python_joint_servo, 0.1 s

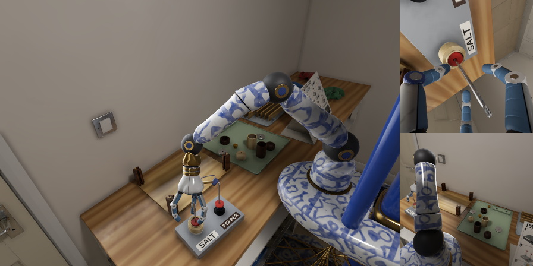R joints -37 41 14 87 27 48 -94, 349 485 127, -28 41 -87, -48 72 50, 69, tips 0 -43 147, 37 21 147, -37 21 147. Torso joints 574. Base. Camera -47 794 812, 59 -58 -56, -72 -69 -6
arm.servo_j([-0.645, 0.724, 0.252, 1.522, 0.463, 0.845, -1.633])
arm.gripper.move(0.069)
arm.move_thumb(0.000, -0.043, 0.147)
arm.move_index(0.037, 0.021, 0.147)
arm.move_middle(-0.037, 0.021, 0.147)
torso.move(0.574)
base.move(0.000, 0.000, 0.000)

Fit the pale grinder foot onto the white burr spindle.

arm.servo_j([-0.629, 0.764, 0.278, 1.450, 0.419, 0.939, -1.722])
arm.gripper.move(0.070)
arm.move_thumb(0.000, -0.043, 0.146)
arm.move_index(0.036, 0.021, 0.147)
